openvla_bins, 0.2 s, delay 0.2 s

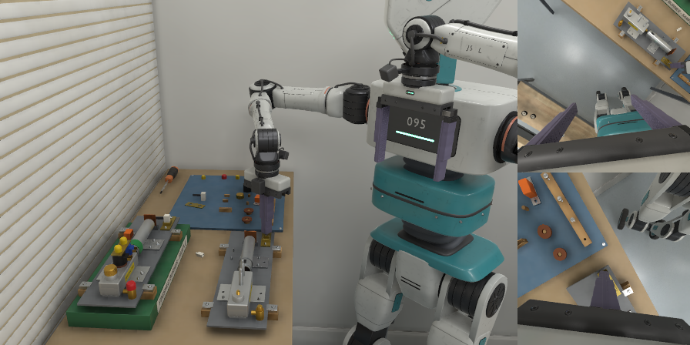R 22 157 1305, 0 93 37, 73 25 -63, 0. L 305 -16 954, 0 93 37, -65 -28 71, 128. Base. Camera 664, 0 -93 -37

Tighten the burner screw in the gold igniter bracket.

128 128 128 129 198 155 0 128 128 128 128 128 128 255 128 128 128
